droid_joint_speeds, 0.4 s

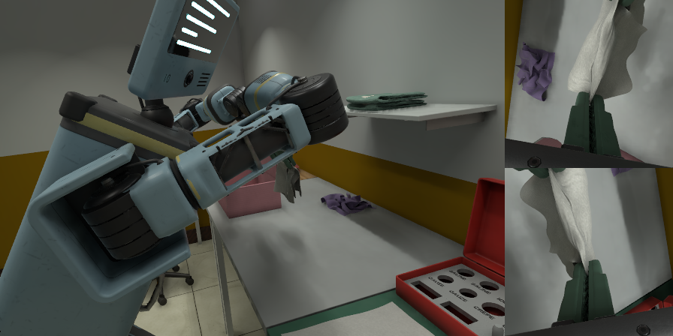R joints 141 2 -87 98 83 -89 9, 470 93 256, 45 10 -89, 89 -6 45, 3. L joints 145 54 -91 130 87 -84 -11, 467 196 254, 47 -8 -88, -88 -4 -47, 3. Torso joints 356. Base. Camera 136 -726 466, 25 94 -24, 95 -28 -10

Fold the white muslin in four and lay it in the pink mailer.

[0.00, 0.00, 0.00, 0.00, 0.00, 0.00, 0.00, 1.00, 0.00, 0.00, 0.00, 0.00, 0.00, 0.00, 0.00, 0.95, 0.000, -0.007, 0.119, 0.000]
